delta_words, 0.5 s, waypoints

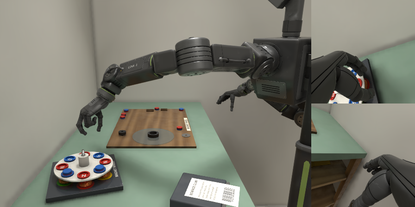R 387 417 1405, -35 93 -3, -58 -20 79, 81, tips 13 -10 103, 18 89 104, 3 90 105, -11 90 102, -24 88 86. L -221 327 826, 0 100 0, 87 0 49, 36, tips 12 -16 104, 20 -66 105, 5 -64 105, -8 -34 55, -18 -33 50. Base. Camera 430, 0 27 96, 100 1 0

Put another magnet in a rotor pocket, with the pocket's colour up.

R right 0 L right 28 down 16 away 188 cw 37 close 3t500498500i500504500m500501500r499500500l500500501 B500500500
